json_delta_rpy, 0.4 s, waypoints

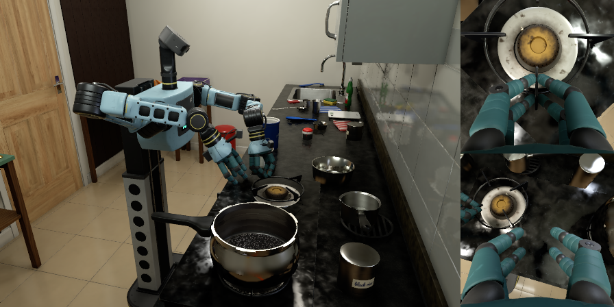R 426 -357 251, 54 14 -83, 25 -97 0, 40, tips 18 -28 131, 19 28 131, -19 28 131, -19 -28 131. L 475 -139 152, 25 -26 -93, -71 -70 0, 0, tips 19 7 130, 19 -9 130, -19 -9 131, -19 6 130. Base. Camera 650 -1324 735, -23 89 -38, 97 25 -1

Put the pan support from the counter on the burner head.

{"right": {"position": {"x": -0.1, "y": 0.2, "z": 0.1}, "rotation": {"roll": -0.1, "pitch": 0.0, "yaw": 0.0}, "thumb": {"thumb_x": 0.0, "thumb_y": 0.0, "thumb_z": -0.8}, "index": {"index_x": 0.0, "index_y": 0.4, "index_z": -0.1}, "middle": {"middle_x": 0.0, "middle_y": 0.1, "middle_z": -0.1}, "ring": {"ring_x": 0.0, "ring_y": -0.8, "ring_z": -0.1}}, "left": {"position": {"x": -1.6, "y": 0.8, "z": -17.1}, "rotation": {"roll": -0.4, "pitch": -0.3, "yaw": 0.0}, "thumb": {"thumb_x": 0.0, "thumb_y": -28.1, "thumb_z": -18.0}, "index": {"index_x": 0.0, "index_y": 40.9, "index_z": -36.9}, "middle": {"middle_x": 0.0, "middle_y": 40.9, "middle_z": -35.9}, "ring": {"ring_x": 0.0, "ring_y": -39.6, "ring_z": -34.7}}, "base": {"forward": 0.1, "left": -0.1, "turn_left": 0.0}}
